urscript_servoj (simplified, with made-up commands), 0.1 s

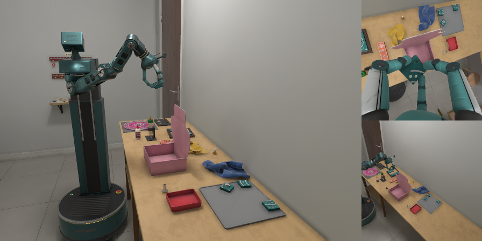R joints -49 105 30 46 -106 99, 429 528 1252, 24 38 -89, 82 -57 -3, 39, tips 0 -35 152, 11 7 145, -30 18 152. Torso joints 542. Base. Camera 1683 492 1420, -95 12 -29, 12 99 2
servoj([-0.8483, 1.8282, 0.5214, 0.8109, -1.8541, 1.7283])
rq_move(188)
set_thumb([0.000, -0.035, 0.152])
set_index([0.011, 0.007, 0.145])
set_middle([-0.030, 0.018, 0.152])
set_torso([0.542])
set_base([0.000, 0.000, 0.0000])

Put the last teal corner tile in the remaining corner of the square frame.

servoj([-0.8494, 1.8318, 0.5102, 0.8085, -1.8485, 1.7233])
rq_move(213)
set_thumb([0.000, -0.018, 0.146])
set_middle([-0.009, 0.005, 0.144])
set_base([0.004, 0.000, 0.1075])
